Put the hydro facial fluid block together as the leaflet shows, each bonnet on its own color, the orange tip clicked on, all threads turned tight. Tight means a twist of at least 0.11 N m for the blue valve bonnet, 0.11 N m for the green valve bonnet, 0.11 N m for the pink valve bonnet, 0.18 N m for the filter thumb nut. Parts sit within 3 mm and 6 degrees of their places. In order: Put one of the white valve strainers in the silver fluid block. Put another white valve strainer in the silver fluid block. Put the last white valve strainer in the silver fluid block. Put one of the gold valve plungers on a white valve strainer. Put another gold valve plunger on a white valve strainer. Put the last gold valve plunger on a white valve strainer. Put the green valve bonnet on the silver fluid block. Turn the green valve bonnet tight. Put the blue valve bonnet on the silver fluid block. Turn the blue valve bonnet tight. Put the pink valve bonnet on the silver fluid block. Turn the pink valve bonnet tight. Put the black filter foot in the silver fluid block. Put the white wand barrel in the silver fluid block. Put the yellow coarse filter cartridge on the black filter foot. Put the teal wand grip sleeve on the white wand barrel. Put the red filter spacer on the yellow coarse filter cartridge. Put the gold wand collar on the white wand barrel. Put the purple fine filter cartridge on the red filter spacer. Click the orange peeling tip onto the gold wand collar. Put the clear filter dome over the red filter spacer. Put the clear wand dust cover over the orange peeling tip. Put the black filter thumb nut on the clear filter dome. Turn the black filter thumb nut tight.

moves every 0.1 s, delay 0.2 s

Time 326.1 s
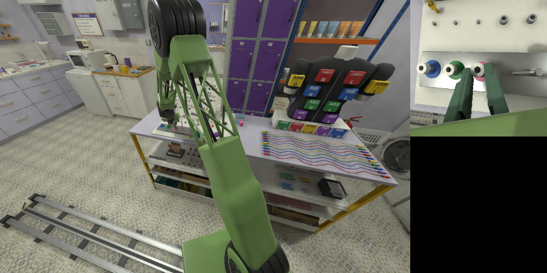C540 R440649464499583556600502498019e478506366 E484540

R500500499
R501501499
hold
R500502500
R500502500
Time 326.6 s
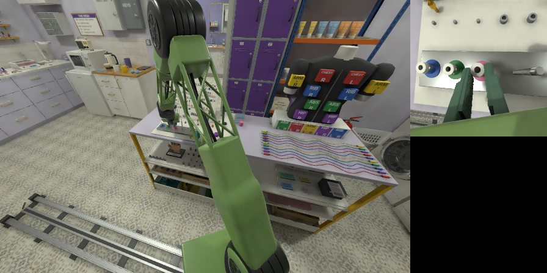C540 R440650464499583556600502498019e478506366 E484540

hold
hold
hold
R500504500
R500508500
R500509500
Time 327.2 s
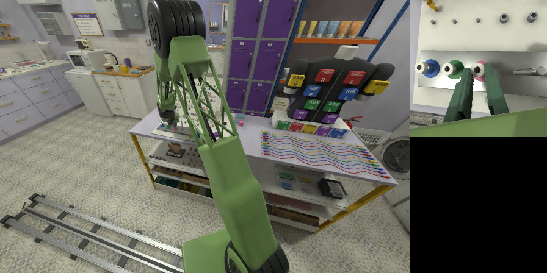C540 R440650464499583556600502498019e477507367 E484540

R500507500500500500510
R500504500
hold
R500500500
R500499500
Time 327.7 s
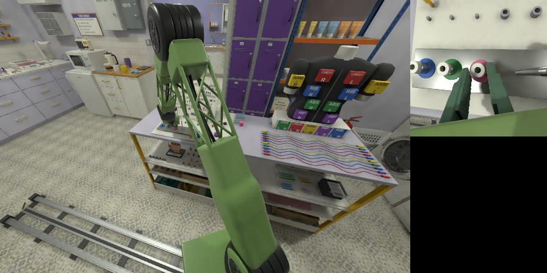C540 R440654464499583556600502498029e476509369 E484540

R500494500
R500486500
R501474499
R502464498
R506469495498501500500
